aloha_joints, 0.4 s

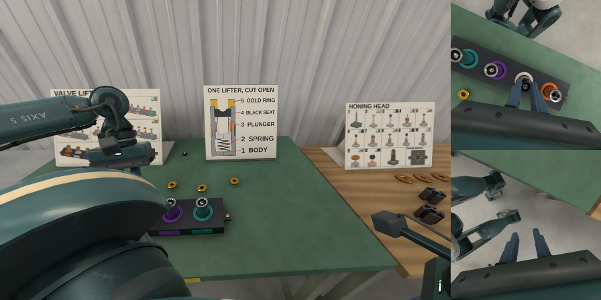R joints 96 37 -82 134 -78 95 17, 289 -100 66, 0 1 -100, 99 -17 0, 30. L joints 73 131 -61 137 -52 101 -113, 128 385 101, -20 -28 -94, -82 58 0, 18. Torso joints 287. Base. Head 42 33. Camera 96 59 385, 62 56 -54, 67 -74 0
[1.272, 2.284, -1.063, 2.397, -0.913, 1.761, -1.977, 0.17, 1.677, 0.646, -1.426, 2.330, -1.369, 1.654, 0.299, 0.27, 0.287, 0.000, 0.000, 0.000, 0.731, 0.576]

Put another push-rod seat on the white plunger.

[1.266, 2.303, -1.108, 2.422, -0.942, 1.720, -1.990, 0.00, 1.678, 0.647, -1.425, 2.330, -1.367, 1.655, 0.299, 0.27, 0.286, 0.000, 0.000, 0.000, 0.730, 0.576]
